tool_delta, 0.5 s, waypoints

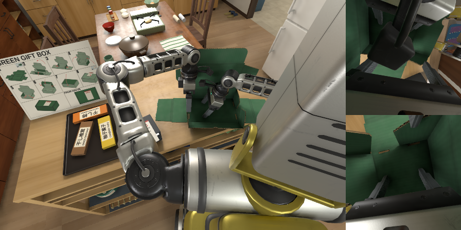R 124 644 494, -38 92 2, 5 0 100, 80. L 41 563 478, -1 97 -23, -5 -23 -97, 110. Base. Camera 662, -4 81 58, 100 5 0

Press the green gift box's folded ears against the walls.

R501489443500499500510 L499498502498500500499 B500500500
